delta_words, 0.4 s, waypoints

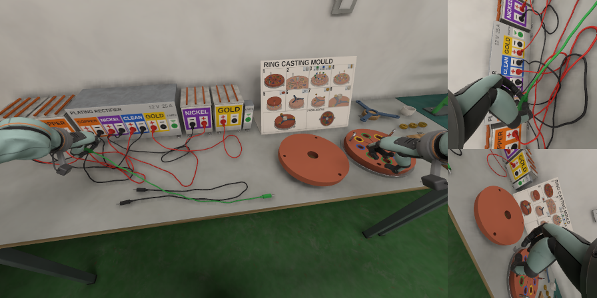R 411 347 287, 28 95 11, -37 0 93, 9, tips 14 24 91, 15 55 91, 6 37 62. L -436 401 382, -42 88 20, -43 1 -90, 2, tips 15 -29 90, 15 -48 92, 6 -38 52. Base. Head 0 34. Camera 508, 0 72 70, 100 0 0

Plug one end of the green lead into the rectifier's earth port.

R left 1 tipaway 0 open 1t500500500i500500500m500500500 L left 1 away 1 close 2t501488494i503513492m500500500 B526548434 E500500
